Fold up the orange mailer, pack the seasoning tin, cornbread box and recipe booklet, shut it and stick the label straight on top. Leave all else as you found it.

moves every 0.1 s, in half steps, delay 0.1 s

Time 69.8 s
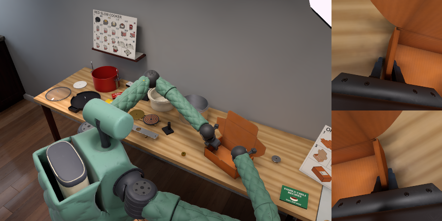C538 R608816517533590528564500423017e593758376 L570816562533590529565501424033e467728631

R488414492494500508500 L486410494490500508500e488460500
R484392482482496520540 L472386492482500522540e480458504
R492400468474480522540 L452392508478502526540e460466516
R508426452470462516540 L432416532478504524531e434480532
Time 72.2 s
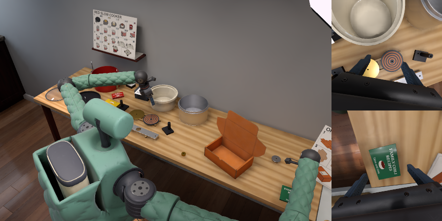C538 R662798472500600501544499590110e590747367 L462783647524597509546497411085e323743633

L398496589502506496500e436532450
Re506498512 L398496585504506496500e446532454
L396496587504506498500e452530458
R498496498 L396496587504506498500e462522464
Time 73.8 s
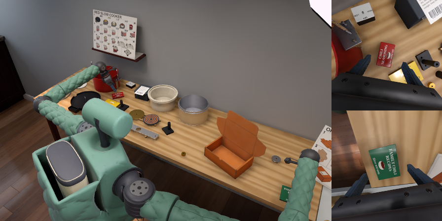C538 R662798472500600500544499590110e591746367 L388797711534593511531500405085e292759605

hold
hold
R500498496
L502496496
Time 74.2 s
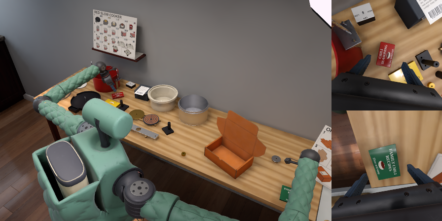C538 R662798472500600501544499590110e591746367 L388797711534593511531500405085e292759605

hold
hold
hold
R504536490500502500500 L498534498e504504504
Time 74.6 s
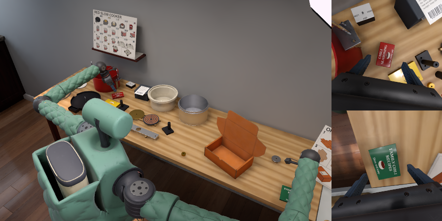C538 R662798472500600501544499590110e590746367 L389797710534593511531500405085e292759605

R508572484 L496570500e504504504
R506582488498502500500 L496578500e504502504
R502568494 L498566498e504496506
R500548498 L498546496e506498508
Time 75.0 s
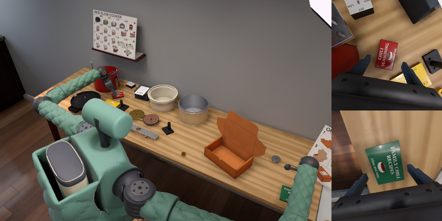C538 R663810470500600500545500589110e590750367 L388809711534593511531500405085e292760605

R498530496 L498528496
R498510498502500500500 L498508496
hold
L500496498
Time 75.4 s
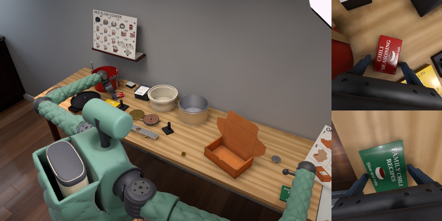C538 R663818470500600500545500589110e590753367 L388817711534593511531500405085e291760604

R500500498500500500460 L502496498500500500460
R500500498500500500460 L500496498500500500460
R500498498500500500460 L500496498500500500460
R500498496500500500490 L500496498500500500460
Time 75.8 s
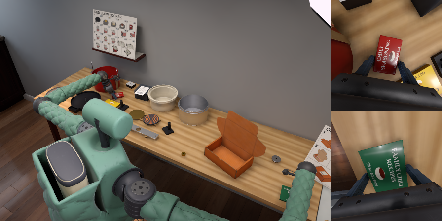C538 R663818470500600500545500589099e590753367 L388817711534593511531500405059e292760605

R500498496500500500490 L500496496500500500490
R500498498500500500490 L500496496500500500490
L498496498500500500490
hold
L500496498
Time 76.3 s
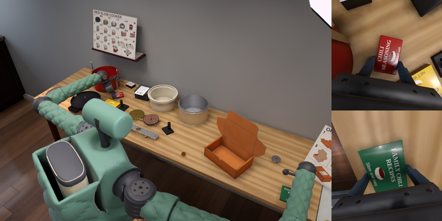C538 R664818470500600500545500589099e590753367 L388817711534593511531500405059e292760605

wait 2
L500482498
L500462498
L500420496e508498510
L500384494e508498510
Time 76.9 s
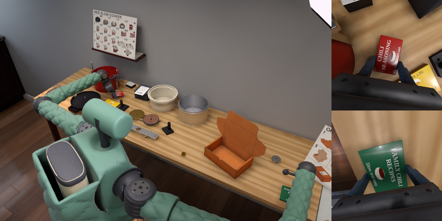C538 R664818470500600500545500589099e590753367 L388813711534593511531500405059e292759605

L504370492e512494514
L514382486e516490520
L538412466500498500500
L562448444500496500500
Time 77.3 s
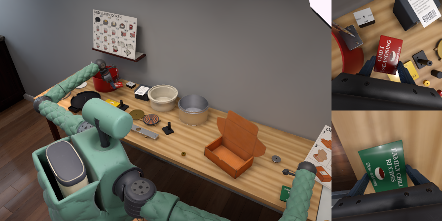C538 R664818470500600500545500589099e590752367 L389789709534593511531500405059e293759606

L582472426500494500500e512494514
L596488414500494500500e516496518
R498498496 L600494409500494500500
L598496409498494498500
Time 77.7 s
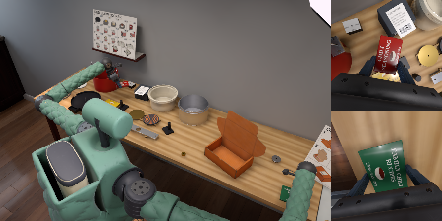C538 R664818470500600500545500589099e590752367 L409782693533594513535501406059e295757609

L600496407498494498500e530482534
L598496409500494500500e536482540
L600496409500494500500e540476544
L598496411500496498500e550472548
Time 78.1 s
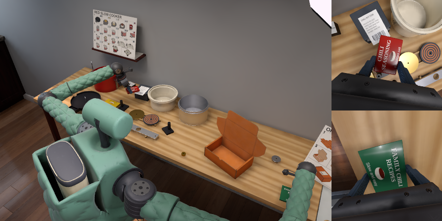C538 R663818470500600500545500589099e590753367 L430782674532594515540501408059e301754615

L602496407498496498500e556468554
L600496407498494500500e568466560
L598496409500494500500
L600496409500494498500
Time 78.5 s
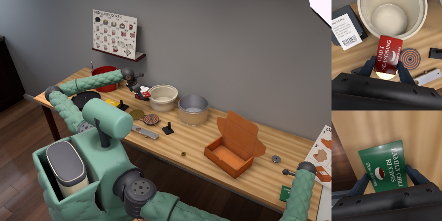C538 R663818470500600500545500589099e590753367 L449782657531594515543500410059e309749623

L600496409500494498500
L598496409500494500500
L598496409500494500500e620450561
L600496409500494500500e630448559
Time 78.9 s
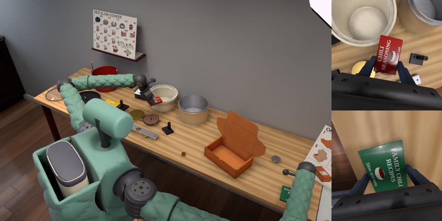C538 R663818470500600500545500589099e590753367 L471782638531594517548501412059e328741636

L600494409500494498500
L590498416
L554496448500498498500
L516496482
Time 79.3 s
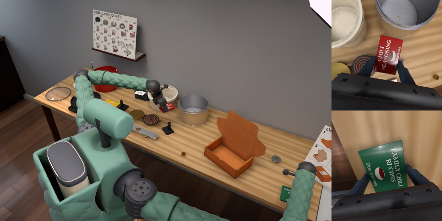C538 R664818470500600500545500589099e590753367 L494782618530594519552501414059e358731648

hold
hold
hold
hold
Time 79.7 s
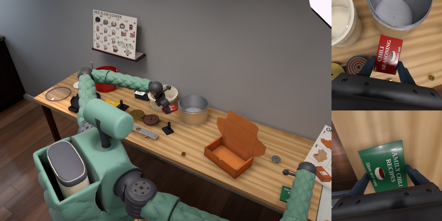C538 R663818470500600500545500589099e590753366 L495782617531593519552500415059e358731648

L498498502
hold
hold
hold
L540496464500498500500e572478516
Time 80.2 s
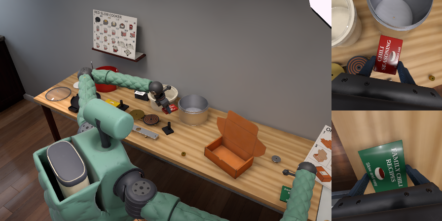C538 R664818470500600500545500589099e590753366 L495782618530593519552500415059e358731648

L582496428500494500500e640460523
L604498407500494502500e672456521
L602498407500494500500e664466511
L598496407500494498500e666472499
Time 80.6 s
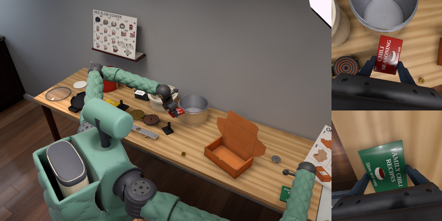C538 R664818470500600500545500589099e590752367 L509782606529594519555501416059e380724651

L594496412500494498500e662476489
L594496412500494498500e658480481
L596494414500494498500e654478471
L598496409500496498500e656484461
